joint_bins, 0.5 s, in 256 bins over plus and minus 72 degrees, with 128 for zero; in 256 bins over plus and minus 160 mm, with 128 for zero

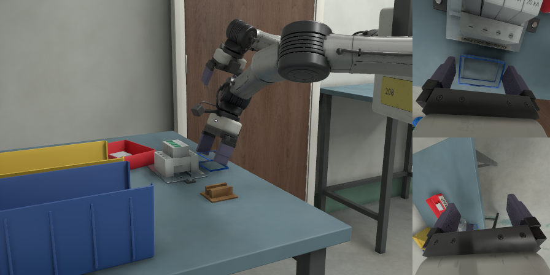R joints 60 82 -48 123 -110 92 -68, 442 -459 187, 37 -21 -91, -91 -29 -30, 94. L joints 96 -17 -115 71 79 -73 -71, 522 -179 35, 41 11 -91, 27 -96 0, 94. Torso joints 293. Base. Camera 742 925 360, -18 -95 -24, -98 18 -1

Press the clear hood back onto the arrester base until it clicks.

128 128 128 128 128 128 128 254 124 129 130 127 123 126 128 145 128 128 128 128
